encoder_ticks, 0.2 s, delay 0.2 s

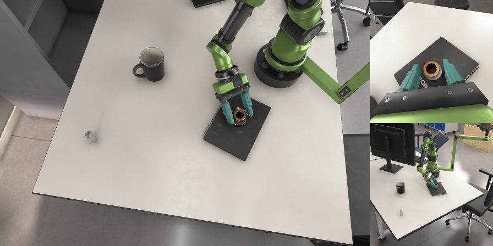R joints 6 24 -16 143 52 69 -4, 257 74 53, 12 74 -66, 99 -16 0, 58. Camera 590 237 777, -23 -31 -92, -81 59 0
2112,2318,1865,3679,2640,2830,1998,58

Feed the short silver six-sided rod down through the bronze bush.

2101,2253,1852,3674,2583,2849,2070,58
